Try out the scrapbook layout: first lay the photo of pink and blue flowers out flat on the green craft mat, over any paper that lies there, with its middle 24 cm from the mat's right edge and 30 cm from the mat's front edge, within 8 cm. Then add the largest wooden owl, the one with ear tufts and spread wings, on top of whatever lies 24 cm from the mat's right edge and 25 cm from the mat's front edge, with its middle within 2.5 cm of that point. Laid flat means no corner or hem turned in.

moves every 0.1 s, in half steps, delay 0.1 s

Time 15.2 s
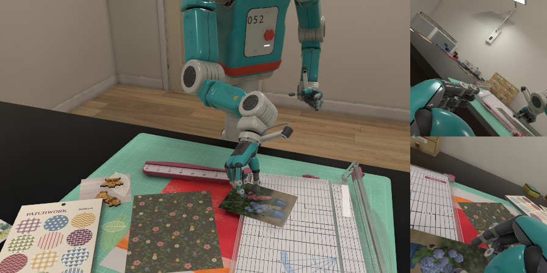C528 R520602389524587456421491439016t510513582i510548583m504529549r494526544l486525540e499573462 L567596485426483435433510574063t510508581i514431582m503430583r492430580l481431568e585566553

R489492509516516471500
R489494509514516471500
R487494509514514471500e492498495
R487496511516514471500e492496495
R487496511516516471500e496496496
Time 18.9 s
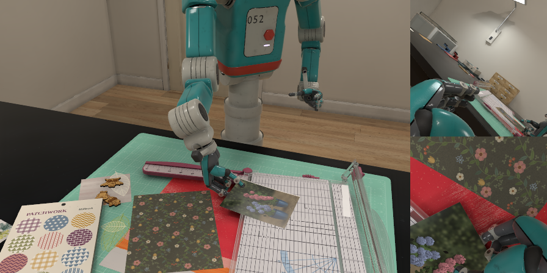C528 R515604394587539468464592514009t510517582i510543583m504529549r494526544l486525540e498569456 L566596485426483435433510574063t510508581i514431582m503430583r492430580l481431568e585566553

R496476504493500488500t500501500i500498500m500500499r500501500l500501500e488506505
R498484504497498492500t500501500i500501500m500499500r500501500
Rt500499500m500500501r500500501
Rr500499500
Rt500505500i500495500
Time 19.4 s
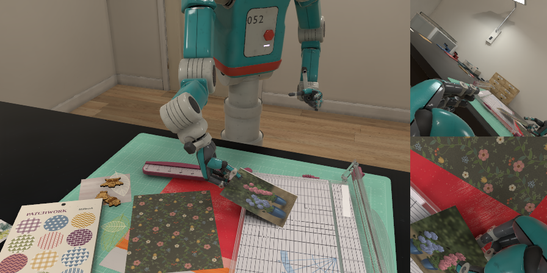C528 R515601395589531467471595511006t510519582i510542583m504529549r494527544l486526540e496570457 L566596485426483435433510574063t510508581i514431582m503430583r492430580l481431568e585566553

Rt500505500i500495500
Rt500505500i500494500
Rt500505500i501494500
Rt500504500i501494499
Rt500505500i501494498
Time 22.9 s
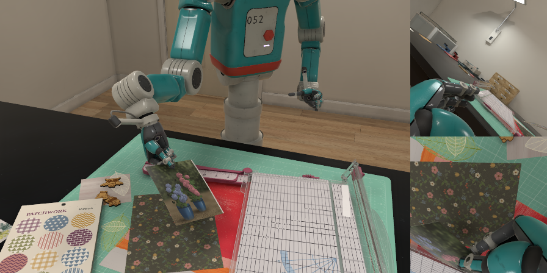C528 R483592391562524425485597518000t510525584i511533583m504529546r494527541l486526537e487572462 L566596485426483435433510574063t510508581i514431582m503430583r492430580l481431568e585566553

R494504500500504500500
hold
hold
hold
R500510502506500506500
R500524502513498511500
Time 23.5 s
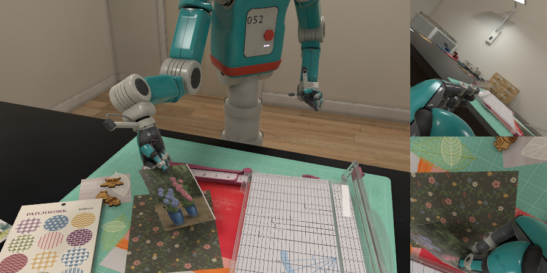C528 R482593391561525424485597519000t510525584i511533583m504529546r494527541l486526537e487572461 L566596485426483435433510574063t510508581i514431582m503430583r492430580l481431568e585566553

R502530502515498513500
R502530502517500515500
R500524502517502519500
R500516502517502521500
R502508504518502527500t500501500i500503501
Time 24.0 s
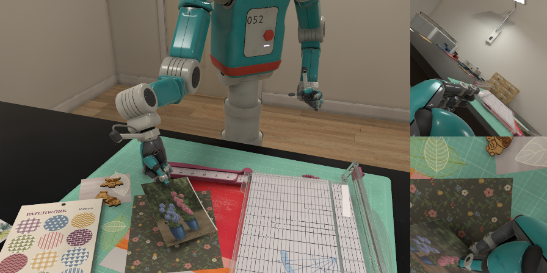C528 R482601391555544430471590533000t510525584i511533583m504529546r494527541l486526537e487570459 L566596485426483435433510574063t510508581i514431582m503430583r492430580l481431568e585566553

R502502504520504531500t500482500i499522502m500500502r500500501l500500501
R502500504520506531500t500469498i499535499m500500503r500499502l500499502
R500502502520504533500t500471497i499531498
R500502502520504533500r500500501l500500501
R502502504520504531500r500500501
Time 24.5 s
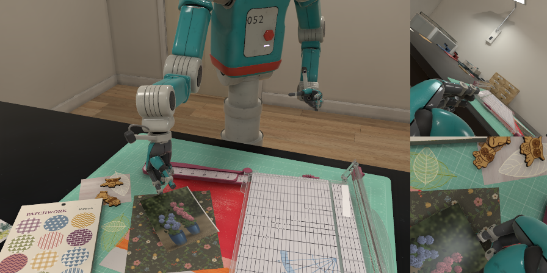C528 R482603391539568437451573548036t510499583i510562584m504529549r494526543l486526539e488568456 L566596485426483435433510574063t510508581i514431582m503430583r492430580l481431568e585566553

R504502504518504529500
R502502502518504529500t500499500
R500500502514504523500
R500500504509502515500
hold
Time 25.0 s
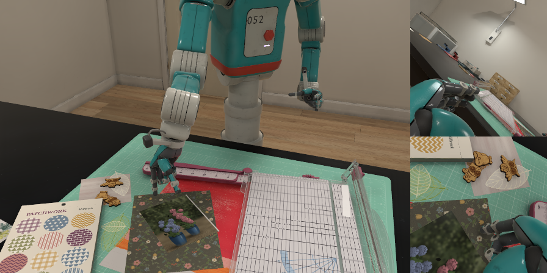C528 R482604392514585449436547561047t510492581i510569582m504529549r494526544l486526539e492564451 L566596485426483435433509574063t510508581i514431582m503430583r492430580l481431568e585566553

hold
R500498502
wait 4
Rt500500499i500500499
Ri500500498
Rt500500498
hold
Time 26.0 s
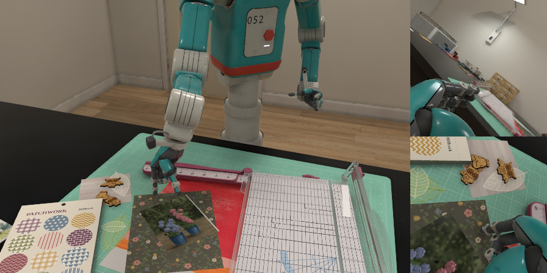C528 R482604392513586450435546561046t510493581i510568582m504529549r494526544l486526539e492564450 L566596485426483435433510574063t510508581i514431582m503430583r492430580l481431568e585566553

hold
hold
R494492506502494504500t500501499i500497498
R487484511507486508500t500509495i500488493
R481480515511478509500t500512493i500489493
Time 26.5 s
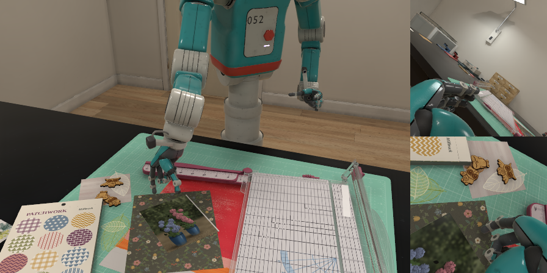C528 R481603392513586451432544559044t510494579i510566579m504529549r494526544l486526539e491564451 L566596485426483435433510574063t510508581i514431582m503430583r492430580l481431568e585566553

R475482518511472511500t500511494i500490495
R471488520511470511500t500508497i500498499
R469494522513470513500t500504499i500497500
R470498524513470513500t500504499i501496499
R468502524513470513500t501511498i502488497m500500499r500500499l500500499
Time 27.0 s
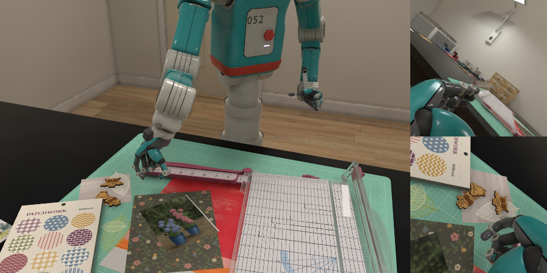C528 R474600397514593465415529543024t510508572i510554573m504529549r494526544l486526539e485566455 L566596485426483435433510574063t510508581i514431582m503430583r492430580l481431568e585566553

R468504524513470513500t500504500i501494499m500500499l501500500
R468504524513470511500t500497500i499503501m500500501r500501500
R468502524511470511500m500500501r500500501l500500501e465500522
R468502524511470513500e463498522
R468504524513470513500
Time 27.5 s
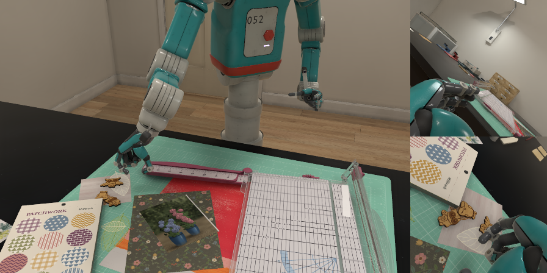C528 R465602403511597479403515519021t510510572i510552573m504529549r494526544l486526539e476567461 L566596485426483435433510574063t510508581i514431582m503430583r492430580l481431568e585566553

R468504524513470513500
R470504524513470513500
R470504524513472513500
R473506520511474511500
R479510517509478509500
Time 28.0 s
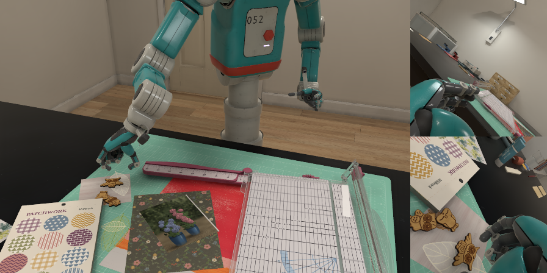C528 R456603409502600493400501493022t510509572i510553573m504529549r494526544l486526539e468566467 L566596485426483435433510574063t510508581i514431582m503430583r492430580l481431568e585566553

R485516515504486506500
R487522513502494502500
R491526509
R494526506
R498516504
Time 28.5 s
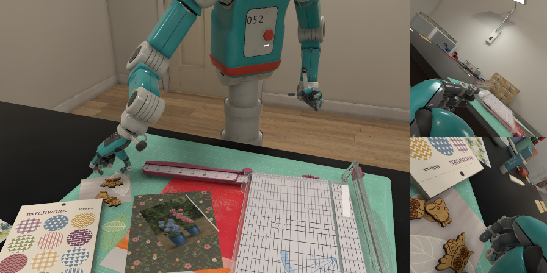C528 R452609412499600496401499484022t510509572i510553573m504529549r494526544l486526539e467567470 L566596485426483435433510574063t510508581i514431582m503430583r492430580l481431568e585566553

hold
R500500502
hold
hold
R502502502
R502504500
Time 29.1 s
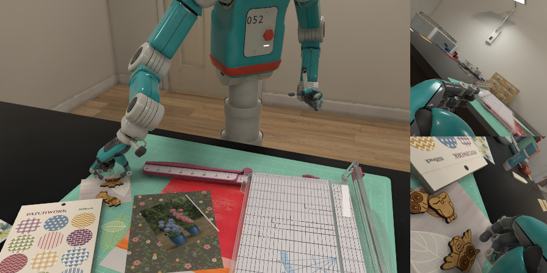C528 R452611412499600496401498484022t510509572i510553573m504529549r494526544l486526539e468567470 L566596485426483435433510574063t510508581i514431582m503430583r492430580l481431568e585566553

R500504500
R500504502
R500504504
R500504502
R500504502
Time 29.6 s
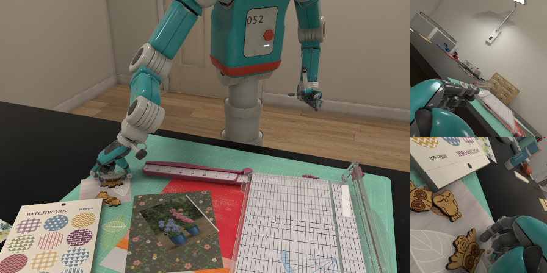C528 R452613412499600496401498484022t510509572i510553573m504529549r494526544l486526539e468567469 L566596485426483435433510574063t510508581i514431582m503430583r492430580l481431568e585566553

R502504502
R502504502
R500498502
Rt500500501
hold
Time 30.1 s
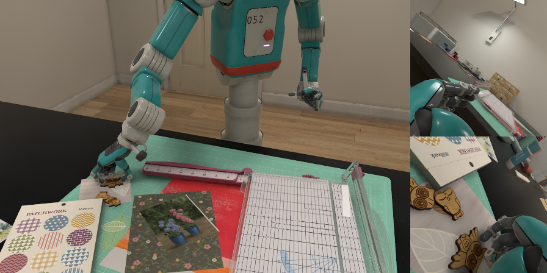C528 R452613412499600496401499484022t510509572i510553573m504529549r494526544l486526539e468567469 L566596485426483435433510574063t510508581i514431582m503430583r492430580l481431568e585566553

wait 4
R500498502
Rt500499500
hold
hold
Rt500502500i500498500
Rt500504499i500496499m500500498r500500499l500500499
Rt500501500i500499500m500500499l501500500
Rt500503500i500497500m500500499l500500499
